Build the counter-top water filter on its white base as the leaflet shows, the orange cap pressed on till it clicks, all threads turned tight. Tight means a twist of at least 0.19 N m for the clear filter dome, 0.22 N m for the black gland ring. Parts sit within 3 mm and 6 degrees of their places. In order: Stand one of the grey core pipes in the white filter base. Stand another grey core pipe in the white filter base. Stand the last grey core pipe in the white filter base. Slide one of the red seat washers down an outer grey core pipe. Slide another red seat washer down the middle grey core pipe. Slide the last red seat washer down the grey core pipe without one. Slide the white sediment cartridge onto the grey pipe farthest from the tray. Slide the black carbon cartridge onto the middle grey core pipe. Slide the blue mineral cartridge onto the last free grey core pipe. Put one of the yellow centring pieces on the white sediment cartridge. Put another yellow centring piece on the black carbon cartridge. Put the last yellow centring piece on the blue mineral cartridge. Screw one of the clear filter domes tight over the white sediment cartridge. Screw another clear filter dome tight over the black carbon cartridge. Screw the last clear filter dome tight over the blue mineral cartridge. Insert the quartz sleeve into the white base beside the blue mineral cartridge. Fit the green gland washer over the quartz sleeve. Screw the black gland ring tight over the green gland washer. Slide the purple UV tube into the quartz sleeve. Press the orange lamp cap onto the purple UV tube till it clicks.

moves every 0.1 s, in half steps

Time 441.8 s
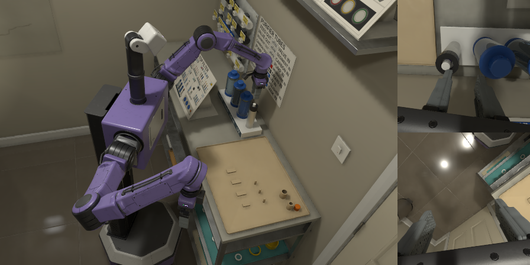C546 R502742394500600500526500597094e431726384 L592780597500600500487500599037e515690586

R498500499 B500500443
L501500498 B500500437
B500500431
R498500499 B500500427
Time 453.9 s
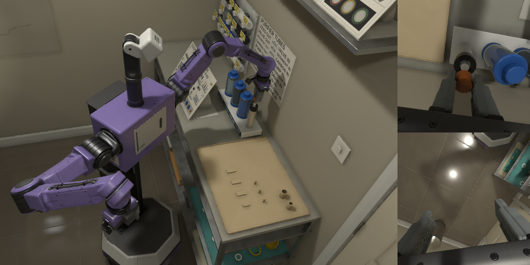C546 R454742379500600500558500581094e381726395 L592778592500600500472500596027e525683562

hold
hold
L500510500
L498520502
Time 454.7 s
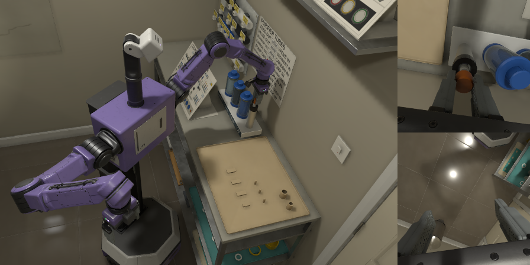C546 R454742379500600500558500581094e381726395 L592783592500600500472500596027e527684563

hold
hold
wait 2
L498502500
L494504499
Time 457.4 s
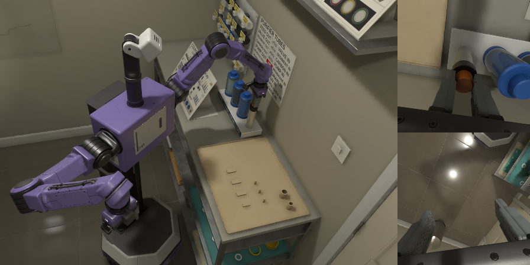C546 R454742379500600500558500581094e381726395 L591788592500600501472500596027e528685563

hold
hold
L500508500
L500502500
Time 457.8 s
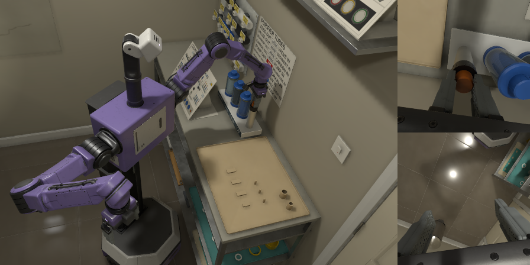C546 R454742379500600500558500581094e381726395 L591788592500600500472500596027e529685563

L500498500
L500496500
hold
hold
L500494500500500500519
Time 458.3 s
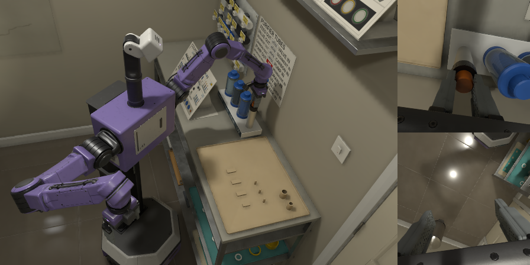C546 R454742379500600500558500581094e381726395 L591788592500600500472500596027e528685563

hold
L498496500
hold
L500498500
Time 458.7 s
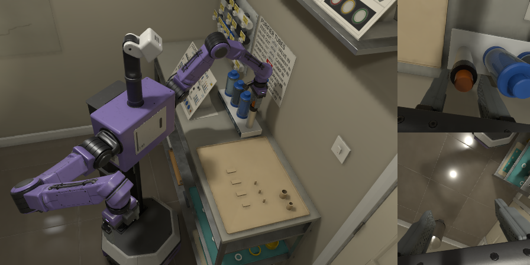C546 R454742379500600500558500581094e381726395 L591787592500600500472500596046e528685563

L500482500
L498464500
L492442499e477482473
L481428494e471480451
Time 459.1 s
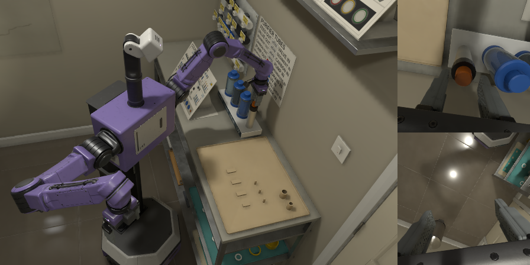C546 R454742379500600500558500581094e381726395 L591784592500600500472500596046e525683561

L457428485e460478425
L432438476e449480412
L418448473e444484407
L416454473e443490413
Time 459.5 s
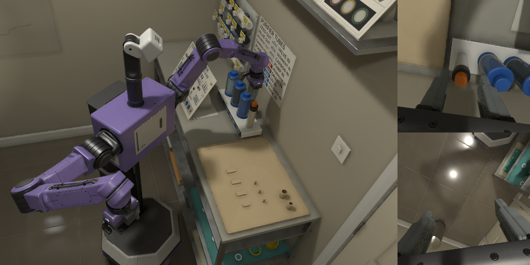C546 R454742379500600500558500581094e381726395 L580770589501600501472500596046e517679547

L430464476e449492436
L448474482e456494461
L469486491
hold
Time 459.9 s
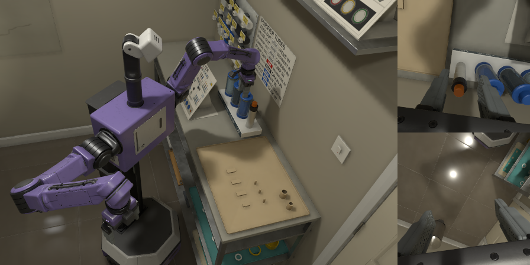C546 R454742379500600500558500581094e381726395 L570764585501600500472500596046e508678537

hold
hold
hold
hold
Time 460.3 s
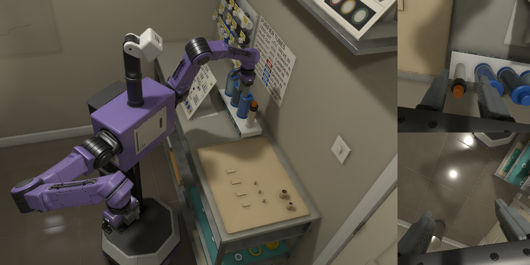C546 R454742379500600500558500581094e381726395 L569764585500600500472500596046e508678537

hold
hold
hold
hold
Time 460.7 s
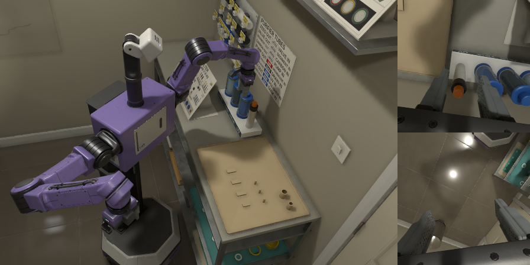C546 R454742379500600500558500581094e381726395 L569764585500600500472500596046e508678537

hold
hold
hold
hold
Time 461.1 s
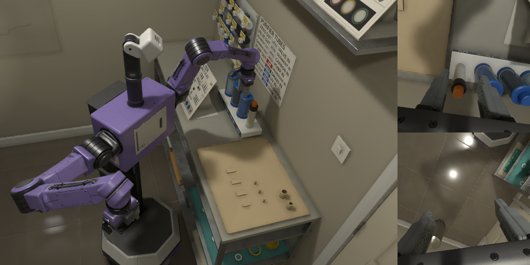C546 R454742379500600500558500581094e381726395 L569764585500600500472500596046e508678537

done
